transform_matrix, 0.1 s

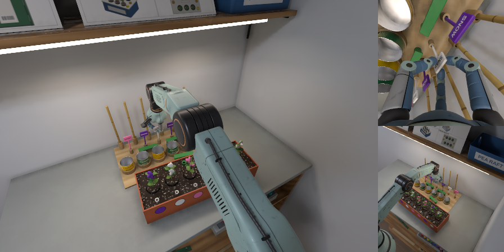R 756 -28 978, 30 0 -96, 96 -1 30, 21, tips 0 -18 147, 16 9 147, -17 10 146. Base. Camera 45 169 1574, 68 -37 -63, -48 -88 0
matrix: 0.011 0.955 0.295 0.756 1.000 -0.011 -0.003 -0.028 0.001 0.295 -0.955 0.978; gripper: 0.021; thumb: 0.000 -0.018 0.147; index: 0.016 0.009 0.147; middle: -0.017 0.010 0.146
base: 0.000 0.000 0.000

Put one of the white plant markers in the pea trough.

gripper: 0.012; thumb: 0.000 -0.013 0.147; index: 0.011 0.006 0.146; middle: -0.014 0.008 0.146
